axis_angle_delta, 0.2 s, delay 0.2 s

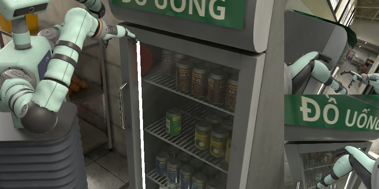R 399 -177 1399, 5 66 -75, 99 9 14, 81, tips 13 -9 104, 18 88 104, 3 88 105. L 276 54 1519, 15 -97 -21, -98 -11 -17, 81, tips 13 10 103, 18 -89 104, 3 -89 105. Camera 485 -1222 1744, -1 89 -46, 100 0 -3

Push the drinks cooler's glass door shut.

done
